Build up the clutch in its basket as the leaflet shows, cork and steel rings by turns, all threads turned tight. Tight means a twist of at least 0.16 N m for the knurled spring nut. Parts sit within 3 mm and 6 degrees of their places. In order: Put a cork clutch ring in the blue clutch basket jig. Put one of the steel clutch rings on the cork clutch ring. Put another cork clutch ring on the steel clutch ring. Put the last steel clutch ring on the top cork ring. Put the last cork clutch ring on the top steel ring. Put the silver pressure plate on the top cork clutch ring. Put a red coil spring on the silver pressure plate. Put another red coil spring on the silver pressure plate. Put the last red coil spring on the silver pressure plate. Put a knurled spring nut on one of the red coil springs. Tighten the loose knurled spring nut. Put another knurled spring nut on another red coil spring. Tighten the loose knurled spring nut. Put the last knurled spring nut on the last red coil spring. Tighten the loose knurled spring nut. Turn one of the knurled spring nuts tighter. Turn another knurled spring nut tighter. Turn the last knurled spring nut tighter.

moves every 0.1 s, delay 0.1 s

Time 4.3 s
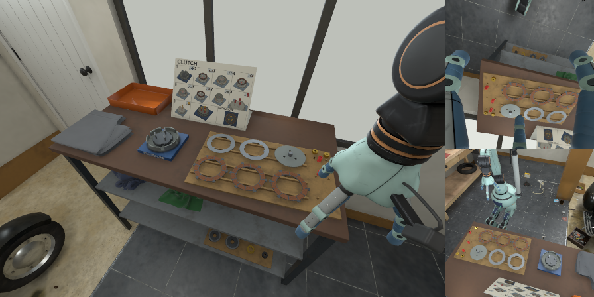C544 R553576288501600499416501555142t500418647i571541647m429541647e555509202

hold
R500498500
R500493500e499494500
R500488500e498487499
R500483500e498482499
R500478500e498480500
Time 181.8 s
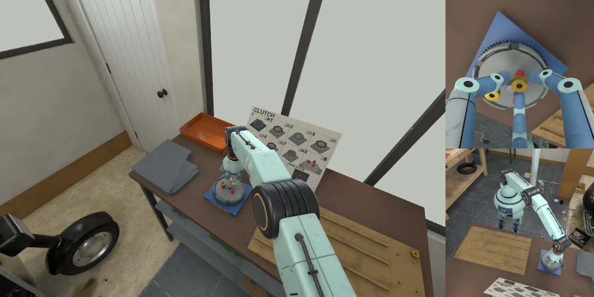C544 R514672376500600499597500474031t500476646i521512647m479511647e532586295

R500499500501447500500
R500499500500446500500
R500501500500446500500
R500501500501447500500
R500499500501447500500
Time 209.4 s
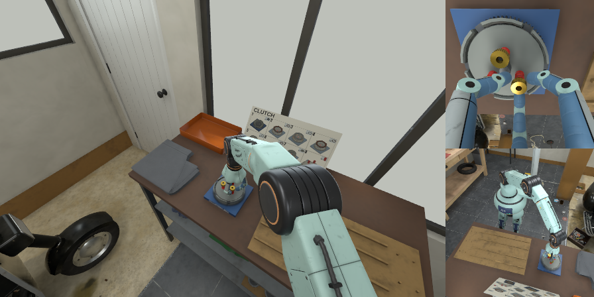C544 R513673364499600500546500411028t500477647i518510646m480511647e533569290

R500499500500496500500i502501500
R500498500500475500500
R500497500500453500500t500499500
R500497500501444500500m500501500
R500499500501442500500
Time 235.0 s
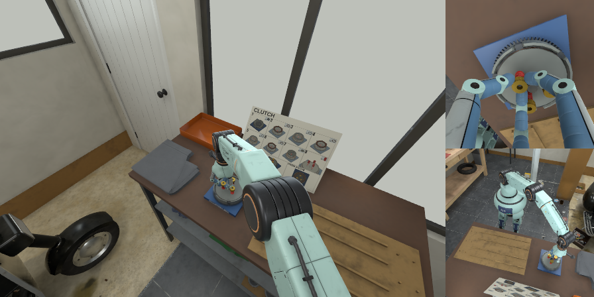C544 R503673371500600500600500502017t500483647i513509646m488511646e527581293

R500501499500517500500
R500501500500506500500
hold
hold
Rt500509496i489497495m507492495
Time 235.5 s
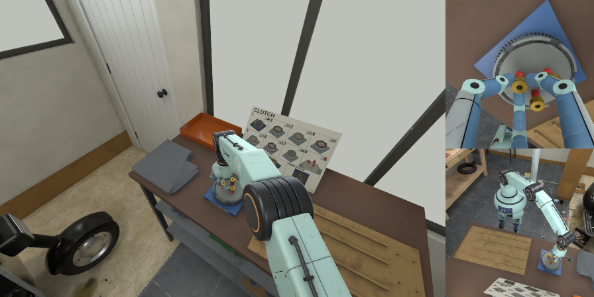C544 R503673371500600500598500482017t500483647i514509646m486508646e527581293

Rt500503499i496499499m502497499
Rt500499500i501501500m499500500
Rt500497500i502502500m497501500
Rt500495500i503503500m495502500
Rt500495500i504503500m495503500
hold
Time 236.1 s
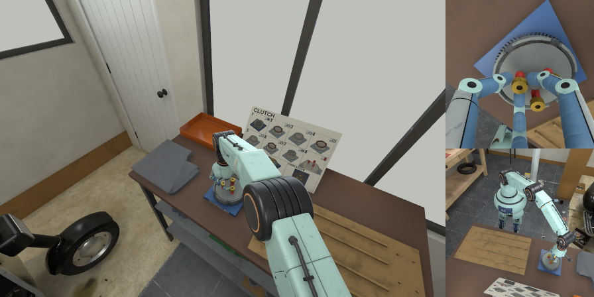C544 R503673370500600500598500481027t500478647i518511646m481510646e527581293

Rt500499500i502501500
Rt500506499i496498500m503498500
Ri496498500m504498500
Rt500505500i496498500
Ri496497500m504498500
Rt500499500i496497500
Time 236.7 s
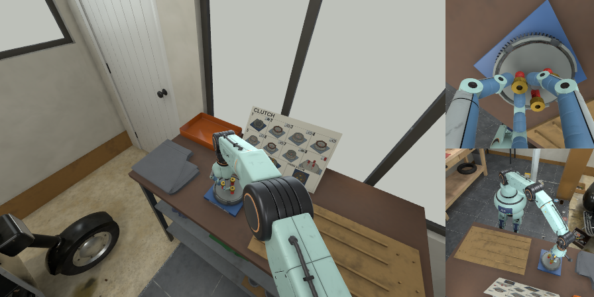C544 R503673371500600500598500481021t500482647i516509647m484509646e527581293

Ri500500499m504498501
Rt500505498i495497497m503498498
R500500500t500512496i487493493m511494494
Rt500514494i483491491m515492491
Rm514492492
R500499500500501500500
R500499500500505500500t500513494i482490490m515490491
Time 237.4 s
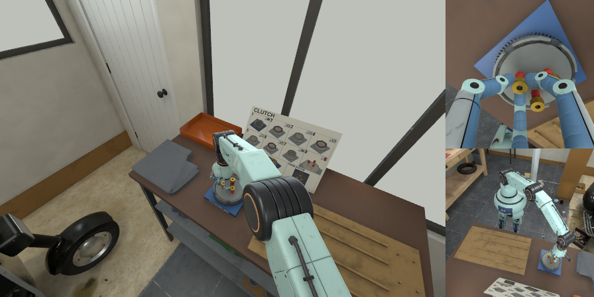C544 R503673371500600500598500481017t500483646i515508646m486509646e527581293

R500500500500510500500t500515493i480489489m517489489
R501499500500514500500t500517491i478488486m519488487
R501499500500517500500
R500500500500518500500i477491487m518486488
R500500499499519500500i477494487m517485488
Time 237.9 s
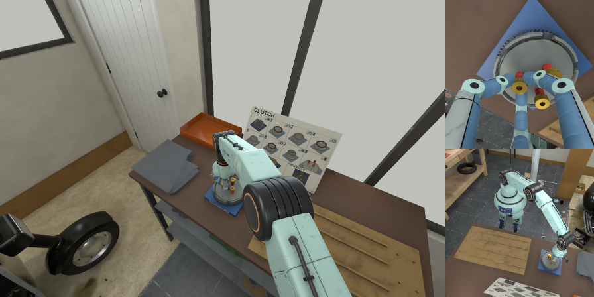C544 R503673371500600500590500456016t500484646i515503646m488511646e527580292

R500500499499519500500i476497488m516483488
R501500499500518500500
R501500499500517501500i474501488m516481487
R501500499499516501500i474503488
R501500499499516501500i473505487m515480487
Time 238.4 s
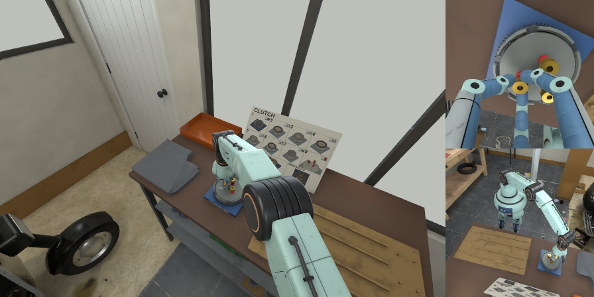C544 R503673371500600500571500429016t500484646i516500645m488512646e527581292

R501501499500515500500
R501501498500513500500i473507487m514478487
R500500498499510501500
R499500498499508501500i476503489m514477487
R499500498500506500500
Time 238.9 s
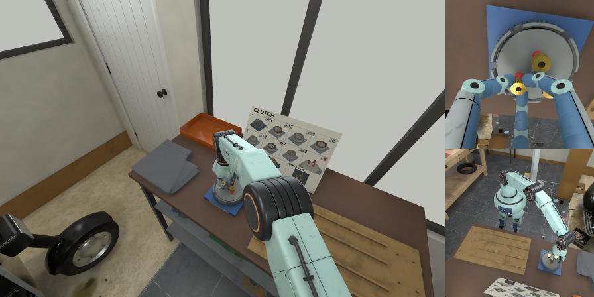C544 R503673371500600500554500416015t500484646i512505645m487512646e527581292

R498500498500503500500
Ri477503489m514476487
hold
Ri489490492m514476486
Rt500518491i502488500m513477487
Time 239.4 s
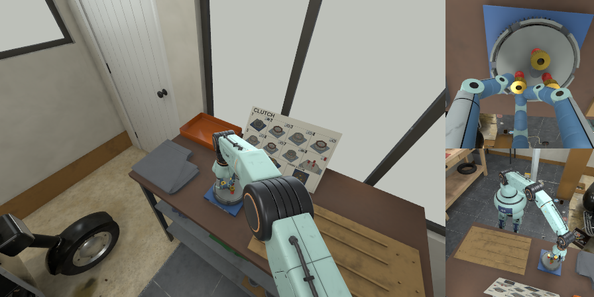C544 R503673371500600500552500414016t500483646i496515639m487510646e527580293

Ri506487501m512478487
Rt500510495i501497500m508491494
Rt500501500i498501499m500501500
Rt500499500i500502499m498501500
Rt500496499i503502499m496501500
R500501500t500490499i515505502m490503500
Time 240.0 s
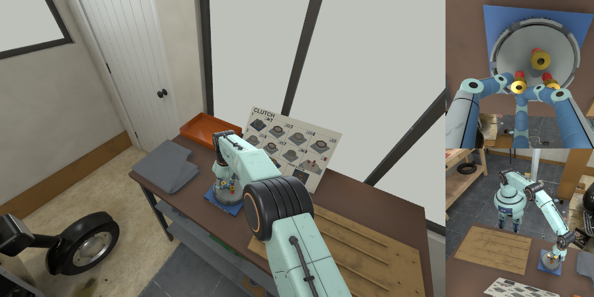C544 R503673370500600500552500414021t500480646i497517640m486512646e527580292

Rt500487500i525507505m485505500
Rt500492501i526501506m489504501
Ri520499505m495502501
Ri514499503
Ri504497501
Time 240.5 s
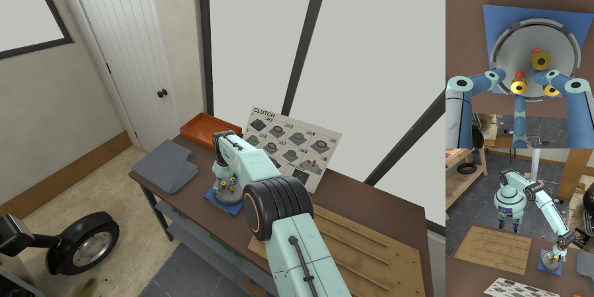C544 R503673370500600500552500414047t500469647i527518646m473516647e527581292

R500495500i500497500
R500488500i498498500
R502485501500489500500t500506500i496498500m505497500
R505487503500468500500i496498500
R507491504500453500500t500506500i496498500m505497500
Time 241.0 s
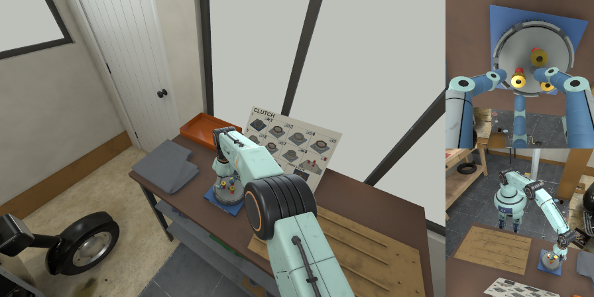C544 R504668371500600500570500428040t500473647i525515647m476514647e528578292

R508497504500446500500i496498500
R509500504501444500500i498499500
R509500504501443500500t500505499i496497499m506497498
R508500504500444500500t500501500i498499500m501499500
R509500505500444500500t500499500
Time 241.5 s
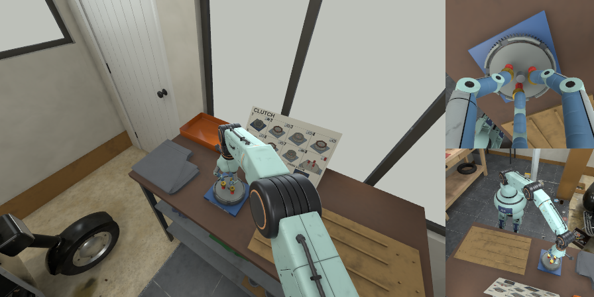C544 R509667373500600500597500525028t500479646i521512646m482511646e530579293

R509501505501442500500t500498500
R508501504501444500500
R507503503500451499500
R506508503500460499500
R504513502500475500500
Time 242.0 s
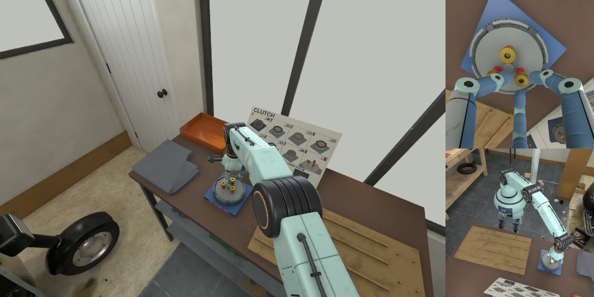C544 R513669376500600499534500594031t500477647i521512646m480511647e532583294

R502514501500490500500
R501511500t500505500i496497500m505497500
R500506500
Rt500505500i496497500m505497500
Rt500505500i496498500m505497500
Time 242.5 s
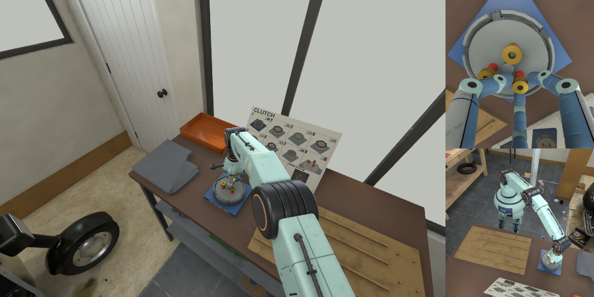C544 R514673376500600499525501597022t500481647i517510647m484509647e532586295

Rt500505500i498499500m501499499
Rt500503498i495497498m505497497
Rt500506496i490494495m510494494
Rt500510494i486492492m515492492
Rm514493493
R500499500t500509496i488493493
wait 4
R500498500
hold
hold
R500498500500512500500
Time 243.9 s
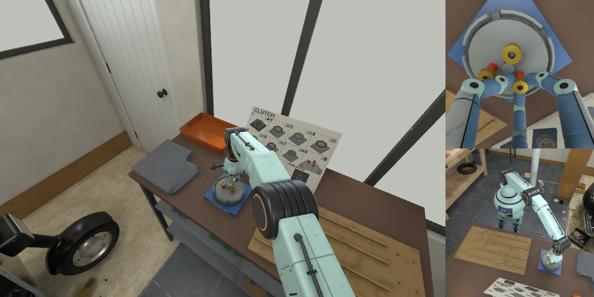C544 R514673376500600499526501597018t500483646i516509646m486507646e532586295

R500498500500525500500
R500498500500529500500
R499498500500529500500
R499499500500529500500i486496494m510491494
R500499500500529500500
